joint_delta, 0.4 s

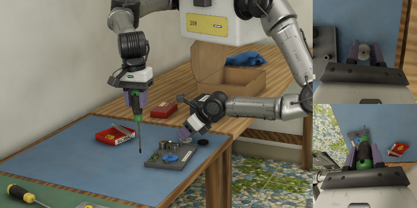R joints 89 -18 -101 43 -81 84 -146, 564 173 234, -4 -2 -100, 46 -89 0, 33. L joints 10 46 -61 126 -146 43 -6, 289 78 28, 24 -67 -70, -94 -34 0, 29. Torso joints 386. Base. Camera 1454 1329 707, -61 -73 -31, -76 65 -5

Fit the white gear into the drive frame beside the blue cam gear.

R500500500500500500500467 L500500500500500500500480 B500500500
